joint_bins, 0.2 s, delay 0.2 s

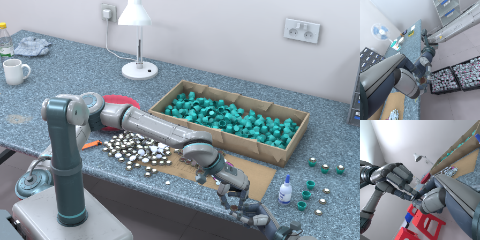R joints 56 37 117 65 10 -94 20, 525 -54 136, -74 66 9, 67 74 8, 0, tips 21 39 122, 21 54 121, 6 30 92, -9 26 81, -17 28 72. L joints 111 33 80 106 68 63 -161, 522 -54 162, 2 -2 -100, -74 68 -3, 6, tips 15 -29 122, 15 -65 123, 6 -35 82, -8 -31 74, -18 -32 67. Torso joints 682. Camera -365 -839 1186, 55 64 -53, 77 -64 2

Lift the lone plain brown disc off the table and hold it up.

128 128 128 128 128 128 128 0 128 128 128 128 128 128 128 128 128 128 128 128 128 128 128 128 128 128 128 128 128 128 39 128 130 128 128 126 129 128 128 128 129 128 127 128 128 128 128
